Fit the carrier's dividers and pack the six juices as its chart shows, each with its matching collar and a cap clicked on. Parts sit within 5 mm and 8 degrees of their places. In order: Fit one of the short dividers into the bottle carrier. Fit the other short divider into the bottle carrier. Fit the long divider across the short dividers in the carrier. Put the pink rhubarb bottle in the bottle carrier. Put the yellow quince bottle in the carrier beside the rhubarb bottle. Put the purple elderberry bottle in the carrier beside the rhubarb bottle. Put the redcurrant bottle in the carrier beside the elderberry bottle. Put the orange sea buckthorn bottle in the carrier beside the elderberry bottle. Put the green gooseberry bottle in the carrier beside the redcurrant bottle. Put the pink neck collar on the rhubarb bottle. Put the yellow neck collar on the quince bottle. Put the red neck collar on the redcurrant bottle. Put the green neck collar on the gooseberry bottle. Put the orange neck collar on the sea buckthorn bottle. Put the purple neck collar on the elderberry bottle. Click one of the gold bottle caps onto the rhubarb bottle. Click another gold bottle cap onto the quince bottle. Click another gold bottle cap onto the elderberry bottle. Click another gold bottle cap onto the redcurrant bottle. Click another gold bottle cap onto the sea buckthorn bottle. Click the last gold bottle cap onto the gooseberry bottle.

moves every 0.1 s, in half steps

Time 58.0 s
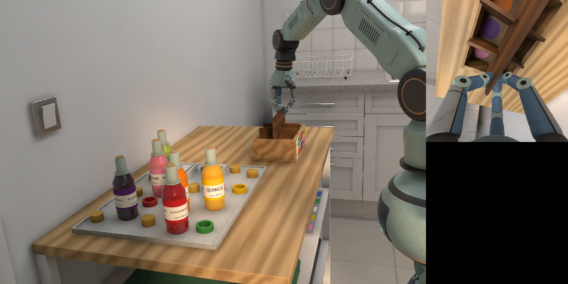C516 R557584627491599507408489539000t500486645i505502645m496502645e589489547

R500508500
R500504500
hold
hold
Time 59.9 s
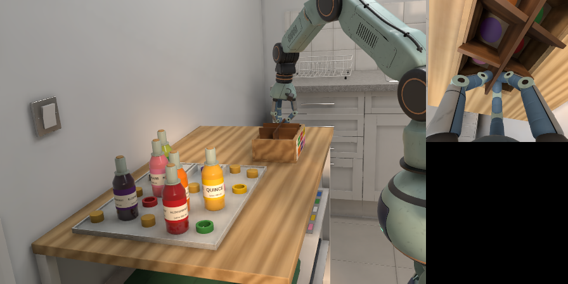C516 R557594627491599507408489539007t500483646i508503646m493504646e588493549

R473452473t500494500i508505500m491505500
R445454448t500489501i514509501m485509501
R428464433499500497500t500491501i514509501m485509501
R423474426m489506501
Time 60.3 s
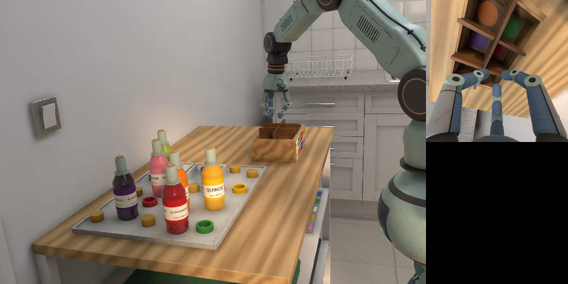C516 R547584617492599507408490539029t500474647i518510646m482510646e585486541

R421480425496500498500
R422482428
R420482427498500499500i501501500
R419484424499500497500
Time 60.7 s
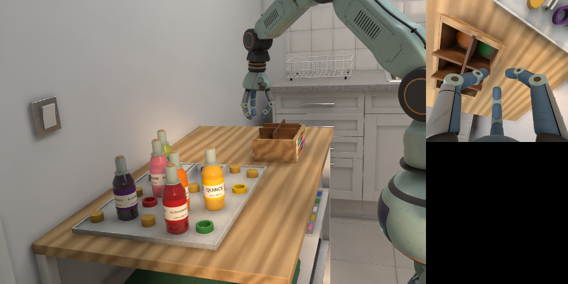C516 R529580601493600506408491539037t500473647i523513646m477513646e578481532

R421484425497500496500
R421482425
R420482427498500499500
R421484425498500499500
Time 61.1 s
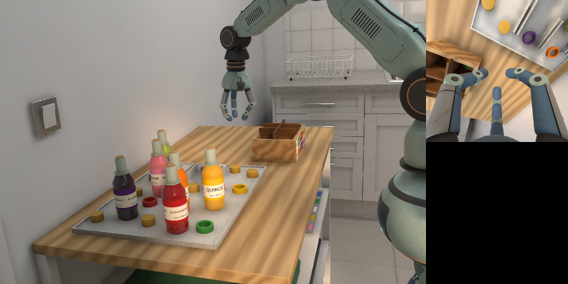C516 R512576584495600505408494539038t500473647i523513646m477513646e571480524

R421484425496500498500
R419482424
R420482427498500499500
R420484427498500499500
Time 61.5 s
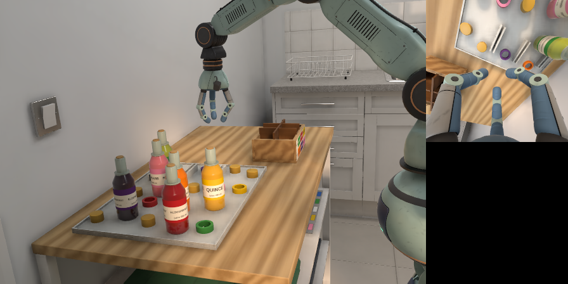C516 R495573568497600504408495539038t500473647i523513646m477513646e563482517

R421484425496500498500
R423484426
R421484425498500499500
R421484425499500497500
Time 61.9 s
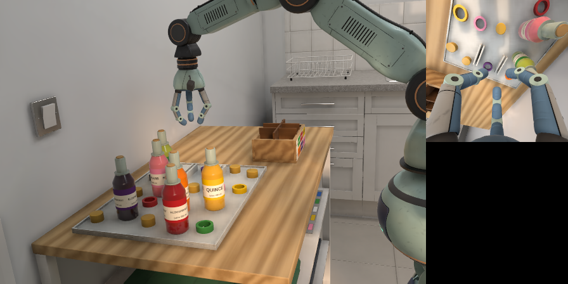C516 R477569551498600502408497539038t500473647i523513646m477513646e554488511

R419484424
R418486426498500499500
R426494432
R436504439
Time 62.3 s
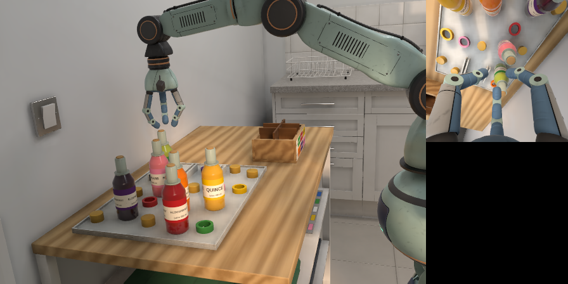C516 R460566535500600502408499540038t500473647i523513646m477513646e542501505

R462518463
R486526488
R499516502
R501508503
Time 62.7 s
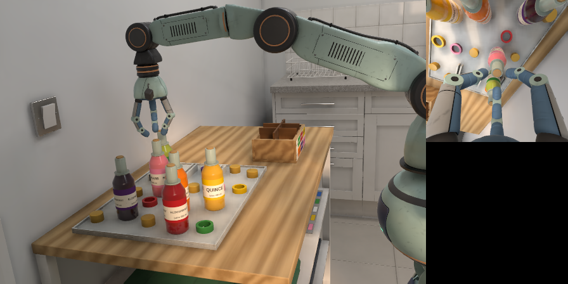C516 R455570530499600502408499540038t500473647i523513646m477513646e538508504

hold
hold
hold
R499512502
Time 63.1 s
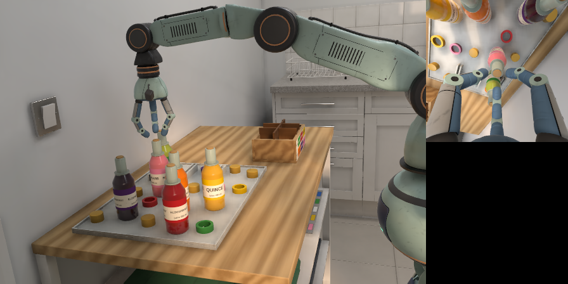C516 R455571530499600502408499540038t500473647i523513646m477513646e538508504

R499524502
R499534502
R499538502t500505500i496498500m504498500
R498534499
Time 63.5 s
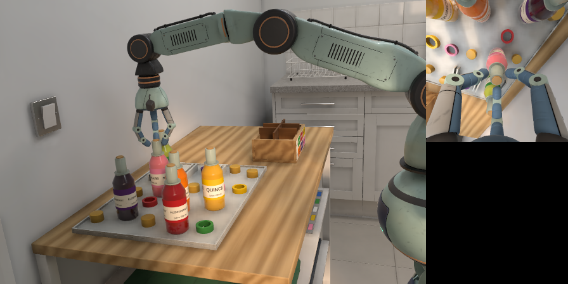C516 R455578531499600501408499540034t500476647i522512646m478513647e538509504

R498526499t500505500m504498500
R500512500t500505500i496498500m504498500
Rt500505500m504498500
Rt500500499i496498500m504498500
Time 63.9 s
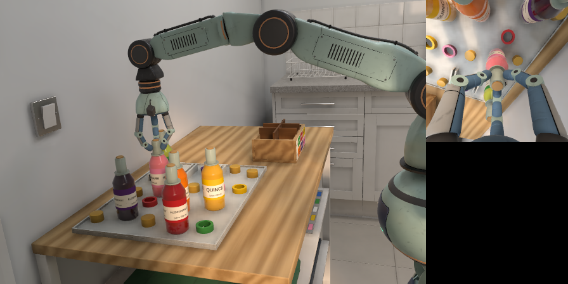C516 R455580531499600501408499540025t500481647i518510646m482510647e538509504

Ri496498500m504497500
Rt500508497i493496497m507496497
Rt500521491i480488488m521488487
Rt500532482i468482474m533482473
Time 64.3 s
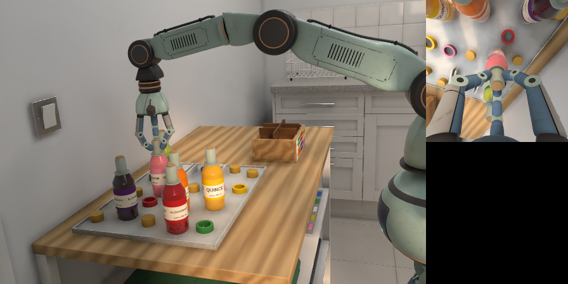C516 R455581531499600501408499540021t500482646i516509646m485510646e538509504

R500490500t500532480i465479470m535479469
R503476504
R521464517m534478470
R543458535
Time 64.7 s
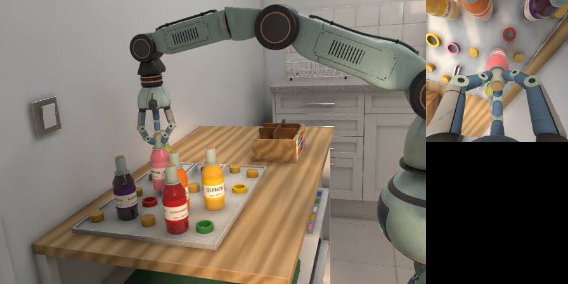C516 R457576533499600502408499540019t500483646i515509646m485510646e539506504

R564458552
R576466562
R583472568
R581474567
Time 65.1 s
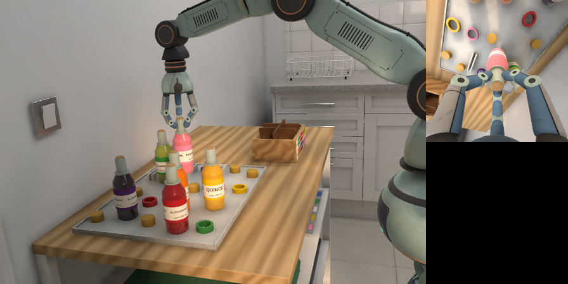C516 R474569547499600501408498539019t500483646i515509646m485510646e550491509

R583474568
R583476568
R583476568
R583476568m533477470
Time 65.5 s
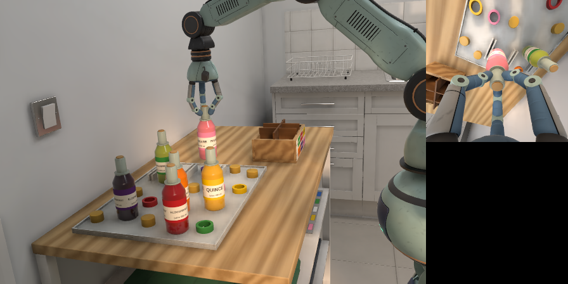C516 R492564562499600501408498539019t500483646i515509646m485510646e562482514

R583476568
R583476568
R583476568
R584476569
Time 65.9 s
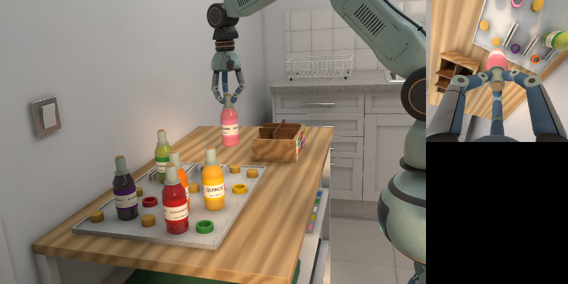C516 R510560577499600501408499539019t500483646i515509646m485510646e571476518

R583476568
R581476567
R581476567
R581476567
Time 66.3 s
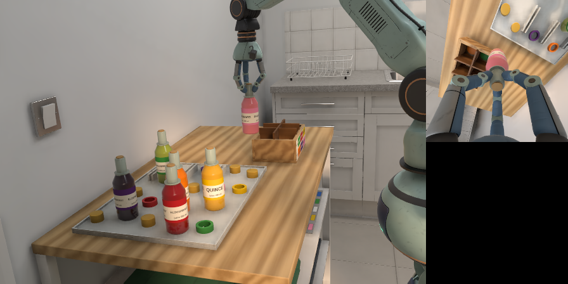C516 R528555592499600501408499539019t500483646i515509646m485510646e579474523

R581476567
R583476568
R582478570
R581480567
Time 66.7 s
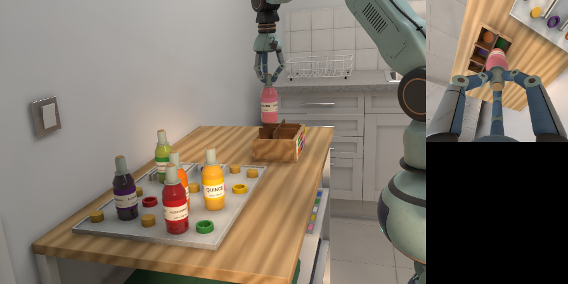C516 R546551607499600501408499540019t500483646i515509646m485510646e586475529

R583482568
R584486569
R576504562501500498500i467478471m533476470
R563520553
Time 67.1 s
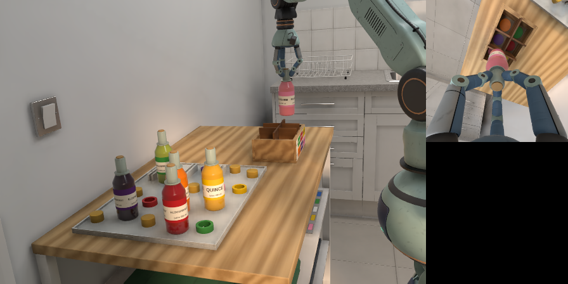C516 R563550622500600501408499539019t500483646i515509646m485509646e592479538

R536528531
R513526511
R501516498
hold
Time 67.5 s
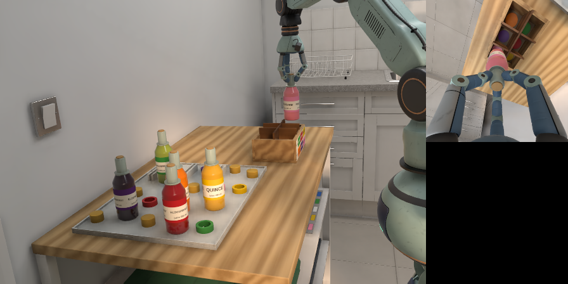C516 R567555624500600501408500539019t500483646i515509645m485509646e593482541

hold
hold
hold
R498514499
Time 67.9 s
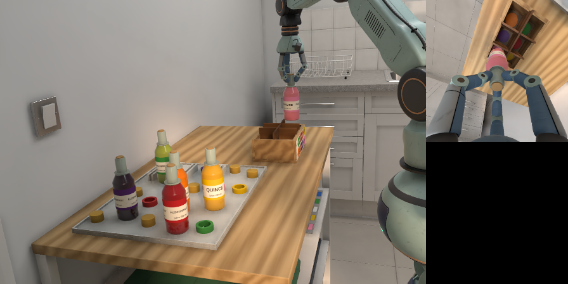C516 R567555624500600502408500540019t500483646i515509645m485509646e593482541

R498530499501500498500
R499542502
R500548500
R500552500
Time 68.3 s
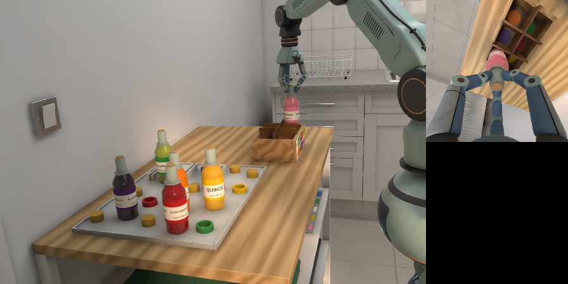C516 R566566624501600502408500539019t500483646i515509645m485509646e592483542

R500552500
R498552499
R498550499
R501540498
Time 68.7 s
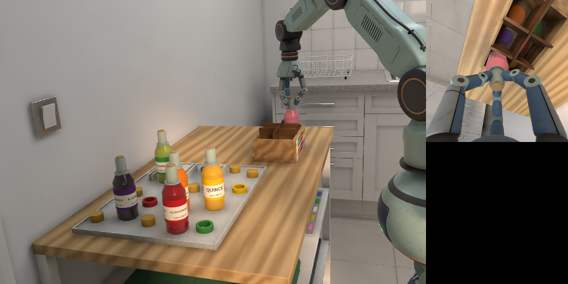C516 R566578624501600502408500539019t500483646i515509645m485509646e591486545

R501528498
R500512500
hold
R500500500
hold
R500502500t500523487i474482480m527481479
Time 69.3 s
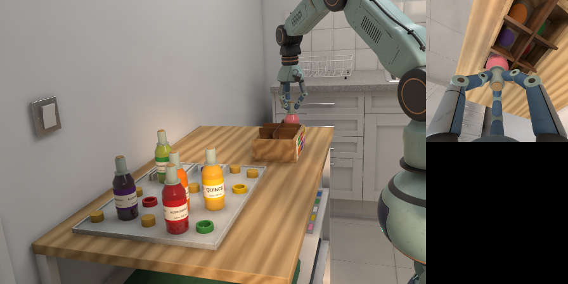C516 R566580624501600502408500539020t500482646i515509645m485509646e591487546

Rt500508497i490493495m510492495
R500500500t500499500i501500500m499500500
Rt500497500i502502500m497502500
R502498501t500496500i504502500m496502500
R502482501t500494500i506503500m494503500
R497464496t500494500i507503500m494503500
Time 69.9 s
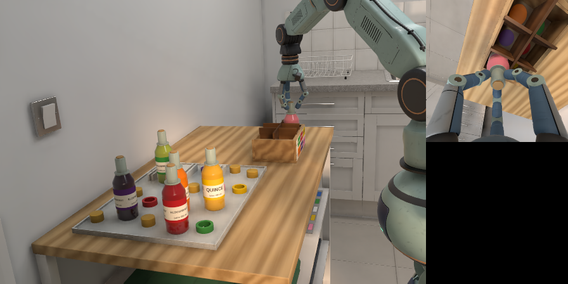C516 R566579624501600502408500539030t500477647i520512646m481512646e591487545

R484454474i505503500m496502500
R468456448i502501500
R456468427
R451484415
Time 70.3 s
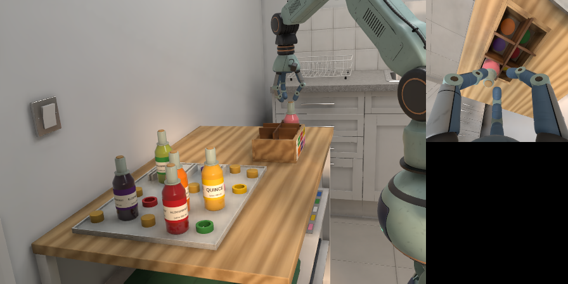C516 R560570614501600502408500539039t500473646i524514646m477514646e590479536

R448492412
R445494413
R444496410
R446496411
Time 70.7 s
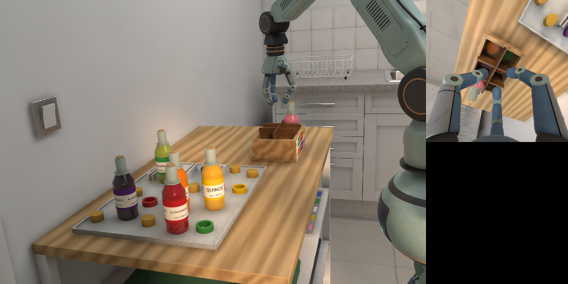C516 R548568595501600502408500539039t500473646i524514646m477514646e587471524

R447496413
R447496413
R446496411
R446496411497500501500
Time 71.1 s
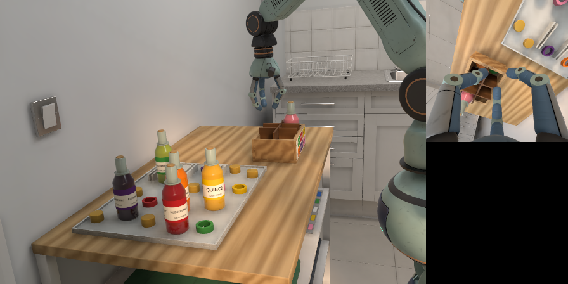C516 R537568575501600503408500539039t500473646i524514646m477514646e585466513

R446496411
R448496412
R446496411
R445496413
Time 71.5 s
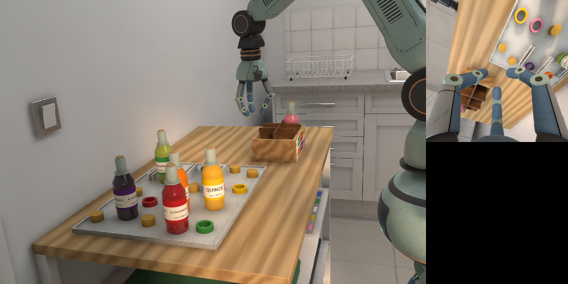C516 R525567555501600502408500539039t500473646i524514646m477514646e584464505

R445496413
R446496411
R446496411
R446496411
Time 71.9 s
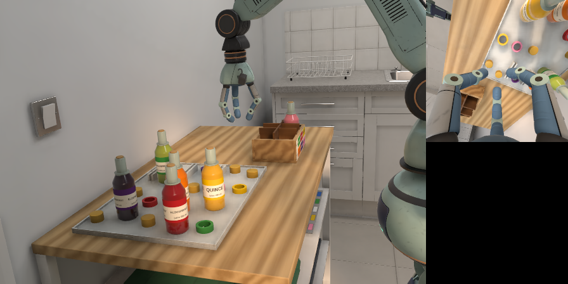C516 R513566536501600502408500539039t500473646i524514646m477514646e581463498

R448496412
R447498413
R445498413
R447502413
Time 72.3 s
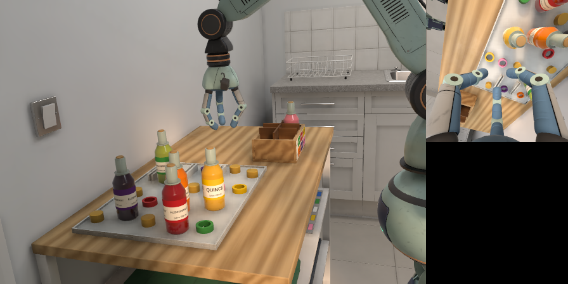C516 R501565516501600502408500539039t500473646i524514646m477514646e576465492

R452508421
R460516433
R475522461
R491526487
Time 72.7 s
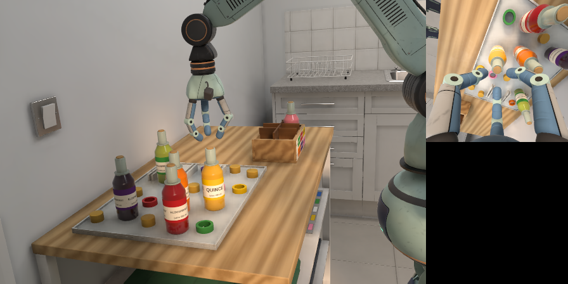C516 R493568502500600502408500539039t500473646i524514646m477514646e570468488

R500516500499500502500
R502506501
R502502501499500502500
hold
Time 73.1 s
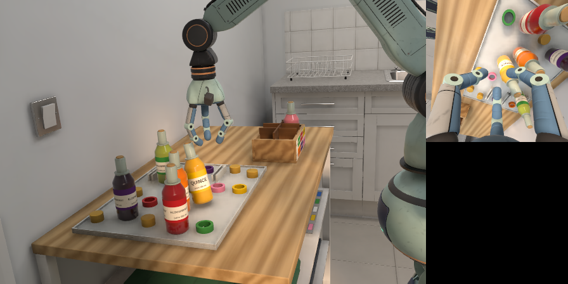C516 R493571502499600501408499539039t500473646i524514646m477514646e569468489

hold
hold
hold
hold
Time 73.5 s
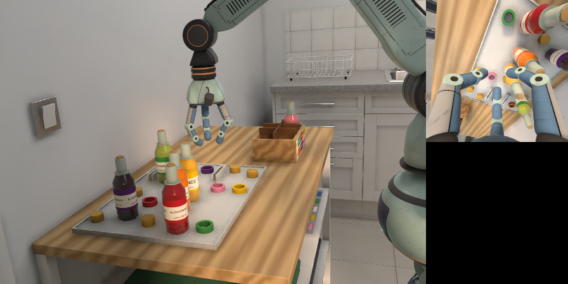C516 R493571502499600501408499539039t500473646i524514646m477514646e569468489

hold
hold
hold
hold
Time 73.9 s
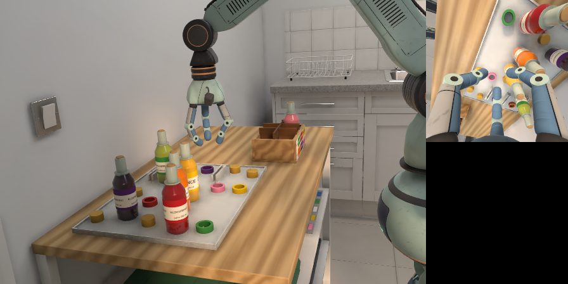C516 R493571502499600501408499539039t500473646i524514646m477514646e569468489

R488490510
R475480523
R454480544
R437484560
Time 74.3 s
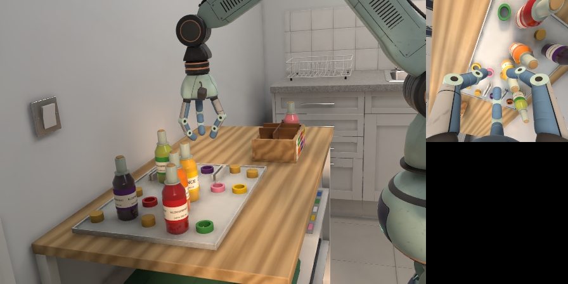C516 R487567507499600501408499539039t500473646i524514646m477514646e566470491

R433496563
R443508552
R467518531
R488522510
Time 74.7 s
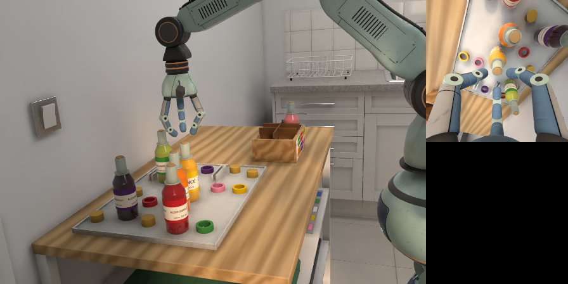C516 R475569518500600501408500539039t500473646i524514646m477514646e556480496

R500516500
hold
R500502500
hold
